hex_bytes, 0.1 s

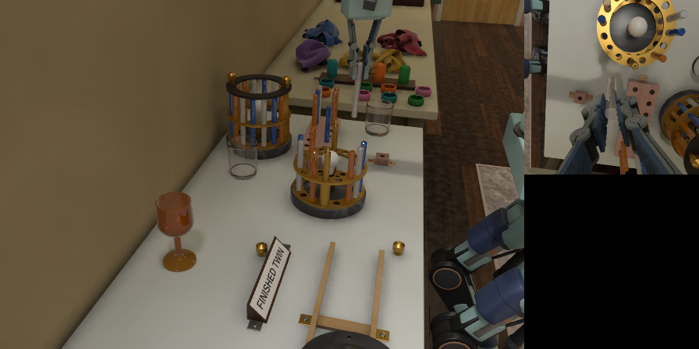R 221 376 1109, 0 100 1, -99 0 -16, 12. Base. Camera 669, 0 51 86, 100 0 0

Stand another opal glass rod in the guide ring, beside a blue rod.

8F38138A48147FB81FFFF800800800
